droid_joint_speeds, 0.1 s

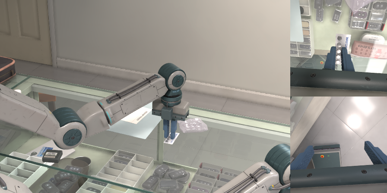R joints 48 0 68 0 -116 0, 725 -240 1031, 0 0 -100, 0 -100 0, 110. L joints 48 8 60 6 -108 40, 740 328 992, 1 0 -100, 70 -72 0, 11. Torso joints 863. Camera 120 -890 1814, 36 82 -45, 92 -39 1

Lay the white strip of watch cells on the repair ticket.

[0.00, -0.01, 0.00, -0.01, 0.00, 0.00, 0.00, 0.03, 0.16, 0.04, 0.11, -0.07, -0.08, 0.92, 0.000]
